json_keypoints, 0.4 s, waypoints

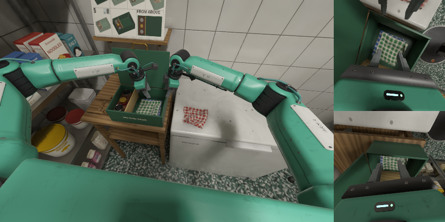R 646 88 170, 5 27 -96, -97 -23 -12, 45. L 620 192 172, 16 -23 -96, -97 -21 -11, 45. Base. Head 9 52. Camera 131 12 654, 61 9 -79, 15 -99 0
{"right": {"points": [639.4, 54.8, 285.3, 677.0, 95.2, 173.9, 614.2, 80.1, 166.2]}, "left": {"points": [601.0, 218.9, 287.2, 588.6, 184.8, 168.2, 652.0, 198.8, 175.6]}, "base": [0.0, 0.0, 0.000], "head": [0.150, 0.901]}

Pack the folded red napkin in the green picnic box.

{"right": {"points": [670.1, -58.3, 279.8, 677.9, -11.9, 164.7, 628.5, -53.9, 162.7]}, "left": {"points": [556.6, 64.7, 280.9, 553.8, 22.7, 163.9, 604.4, 63.9, 166.1]}, "base": [0.1, -0.1, 0.000]}
